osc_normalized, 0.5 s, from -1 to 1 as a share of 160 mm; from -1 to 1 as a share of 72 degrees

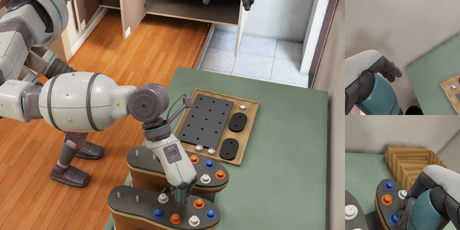R 777 -730 195, 1 0 -100, 65 -76 1, 0, tips 30 55 100, 26 61 154, 8 54 93. L 759 -24 347, 0 0 -100, -100 0 0, 119, tips 22 14 152, 30 -130 154, 6 -130 154. Base. Camera 922 -1331 1052, -19 70 -69, 97 26 0

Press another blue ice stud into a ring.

[0.000, 0.001, 0.072, 0.000, 0.000, 0.000, 1.00, 0.000, 0.000, 0.000, 0.004, -0.006, -0.004, 0.000, 0.000, 0.000, 0.000, 0.000, 0.000, 0.000, 0.000, 0.000, -1.00, 0.000, 0.000, 0.000, 0.000, 0.000, 0.000, 0.000, 0.000, 0.000, 0.000, 0.000, 0.000]
